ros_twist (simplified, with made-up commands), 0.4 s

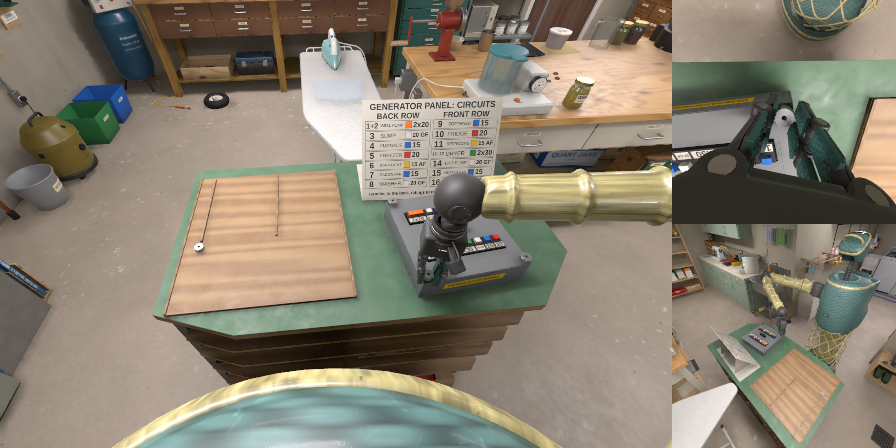R 512 -223 974, 0 0 -100, 22 98 0, 23. Base. Head -1 48. Camera 128 -2 1568, 67 -1 -74, -2 -100 0

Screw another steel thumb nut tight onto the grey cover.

twist: {linear: {x: 0.000, y: 0.001, z: 0.002}, angular: {x: -0.01, y: 0.02, z: -1.90}}
gripper: {position: 0.012}
cmd_vel: {linear: {x: 0.000, y: 0.000}, angular: {z: 0.000}}
head: {pan: 0.00, tilt: 0.00}
